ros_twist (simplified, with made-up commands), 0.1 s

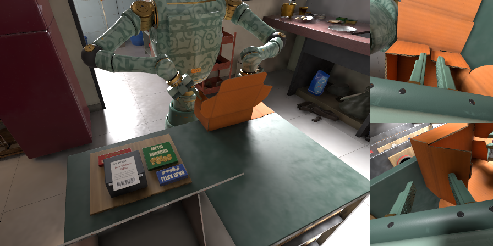R 410 -141 926, 24 52 -82, 2 84 54, 60. L 443 115 889, 2 1 -100, 100 -3 2, 19. Base. Camera 1114 -472 1412, -73 30 -61, 39 92 -2

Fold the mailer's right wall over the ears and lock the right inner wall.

right_twist: {linear: {x: 0.056, y: 0.097, z: -0.058}, angular: {x: -0.47, y: -0.46, z: -0.22}}
right_gripper: {position: 0.053}
left_twist: {linear: {x: 0.000, y: 0.000, z: 0.000}, angular: {x: 0.00, y: 0.00, z: 0.00}}
left_gripper: {position: 0.020}
cmd_vel: {linear: {x: 0.000, y: 0.000}, angular: {z: 0.00}}
